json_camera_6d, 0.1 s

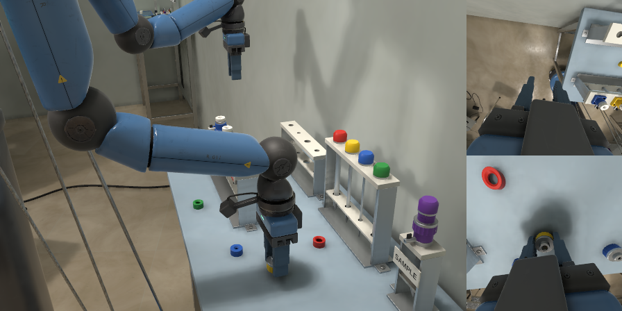R 83 206 871, 5 90 43, 25 40 -88, 35. L 5 -247 1360, 4 91 42, 17 41 -90, 40. Base. Camera 584, -4 -90 -43
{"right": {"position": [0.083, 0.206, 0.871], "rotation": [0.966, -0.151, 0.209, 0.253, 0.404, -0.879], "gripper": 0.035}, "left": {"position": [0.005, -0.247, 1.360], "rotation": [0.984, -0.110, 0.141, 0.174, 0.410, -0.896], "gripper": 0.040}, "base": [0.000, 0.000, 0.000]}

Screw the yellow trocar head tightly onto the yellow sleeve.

{"right": {"position": [0.081, 0.175, 0.858], "rotation": [0.893, -0.232, 0.387, 0.448, 0.365, -0.816], "gripper": 0.000}, "left": {"position": [0.005, -0.247, 1.360], "rotation": [0.984, -0.110, 0.141, 0.174, 0.409, -0.896], "gripper": 0.040}, "base": [0.000, 0.000, 0.000]}
